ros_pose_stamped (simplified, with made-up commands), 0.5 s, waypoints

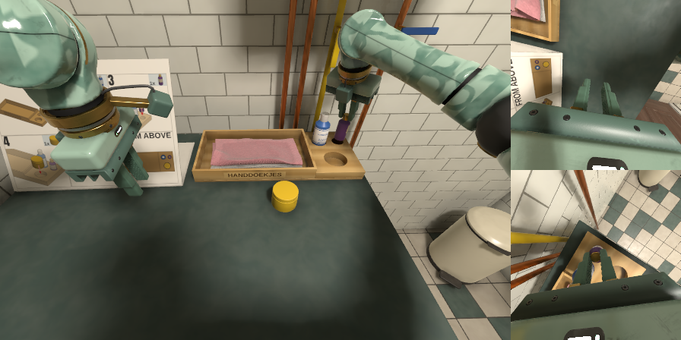R 673 -403 121, 17 -29 -94, -85 -52 1, 17. L 509 108 154, 11 -4 -99, -97 23 -11, 22. Base. Camera 227 -22 407, 70 -19 -69, -26 -97 0
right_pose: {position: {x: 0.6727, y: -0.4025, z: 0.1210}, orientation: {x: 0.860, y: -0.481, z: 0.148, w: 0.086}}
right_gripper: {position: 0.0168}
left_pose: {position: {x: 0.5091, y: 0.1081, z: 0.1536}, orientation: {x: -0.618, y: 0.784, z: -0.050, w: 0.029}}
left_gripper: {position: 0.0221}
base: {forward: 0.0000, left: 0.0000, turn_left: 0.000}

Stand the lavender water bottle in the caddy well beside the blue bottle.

right_pose: {position: {x: 0.6726, y: -0.4015, z: 0.1211}, orientation: {x: 0.860, y: -0.480, z: 0.151, w: 0.087}}
right_gripper: {position: 0.0127}
left_pose: {position: {x: 0.5088, y: 0.1085, z: 0.1535}, orientation: {x: -0.618, y: 0.784, z: -0.051, w: 0.030}}
base: {forward: 0.0001, left: 0.0000, turn_left: 0.000}
